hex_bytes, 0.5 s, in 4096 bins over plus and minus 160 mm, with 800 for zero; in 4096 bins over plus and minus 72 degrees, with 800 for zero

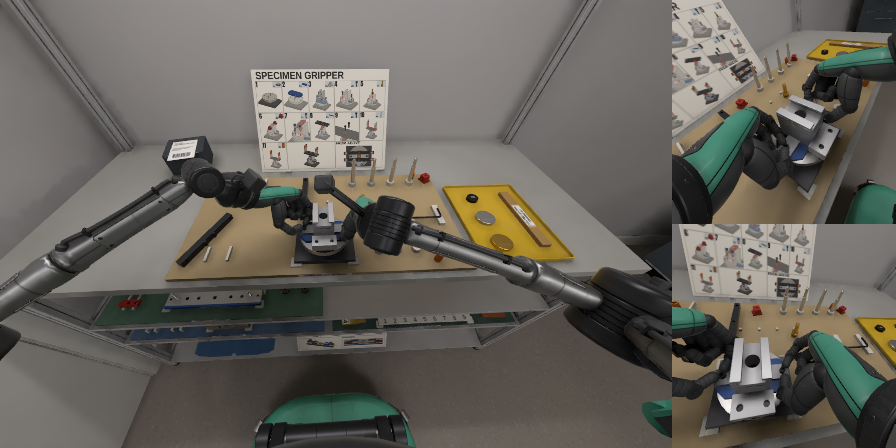R 20 385 332, -41 89 19, 40 -1 92, 2, tips 14 35 106, 19 58 108, 6 45 63, -10 43 56, -22 42 51. L -70 384 331, 39 89 -23, -53 1 -85, 0, tips 17 -37 106, 19 -56 108, 6 -43 69, -10 -41 61, -21 -40 55. Base. Head -3 40. Camera 457, 1 74 67, 100 -1 0

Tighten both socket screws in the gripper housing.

8047F17F58088007FDEE17F17728357F488083480080080080080080080080080080380B7FF7FD8087F4F657F385F80D7E87A180E80180080F80180280E7FF800817800800800800800
